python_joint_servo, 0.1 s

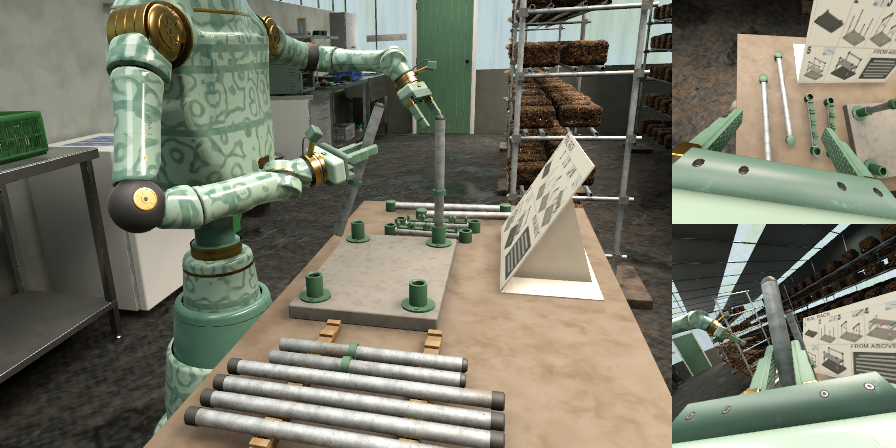R joints 10 33 -53 118 -97 -16 -44, 393 -4 282, 67 71 19, 74 -66 -16, 21. L joints 4 80 -6 107 -119 60 -13, 476 456 278, 57 -15 -81, -26 -97 0, 110. Torso joints 404. Base. Camera 665 -1134 483, -28 91 -30, 96 28 -4
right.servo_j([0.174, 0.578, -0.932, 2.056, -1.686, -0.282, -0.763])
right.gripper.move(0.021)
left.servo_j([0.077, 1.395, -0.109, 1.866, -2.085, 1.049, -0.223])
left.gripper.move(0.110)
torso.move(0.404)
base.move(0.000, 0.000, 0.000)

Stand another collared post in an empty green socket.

right.servo_j([0.298, 0.508, -1.142, 1.959, -1.912, -0.469, -0.517])
right.gripper.move(0.000)
left.servo_j([0.069, 1.397, -0.104, 1.866, -2.080, 1.044, -0.223])
